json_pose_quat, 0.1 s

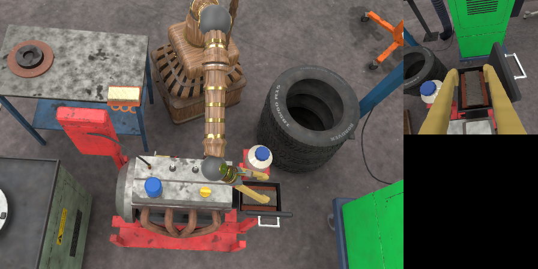R 215 1064 254, -65 34 -68, 44 90 3, 72. Camera 698 1239 1678, -22 -32 -92, -91 40 8
{"arm": {"position": [0.215, 1.064, 0.254], "rotation": [0.386, -0.203, -0.894, -0.102], "gripper": 0.072}}

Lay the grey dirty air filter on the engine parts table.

{"arm": {"position": [0.211, 1.067, 0.205], "rotation": [0.407, -0.204, -0.885, -0.099], "gripper": 0.079}}
